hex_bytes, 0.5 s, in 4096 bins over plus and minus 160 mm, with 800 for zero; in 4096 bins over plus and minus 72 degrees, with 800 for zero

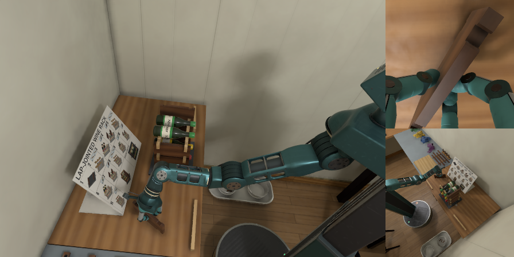R -85 965 439, 0 100 0, 59 0 81, 5, tips 0 -21 152, 5 3 148, -5 3 151. Base. Camera 1026, 7 71 70, 100 -10 0

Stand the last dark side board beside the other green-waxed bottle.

7FF80270D800800800C50800800800800800800800800800800800800
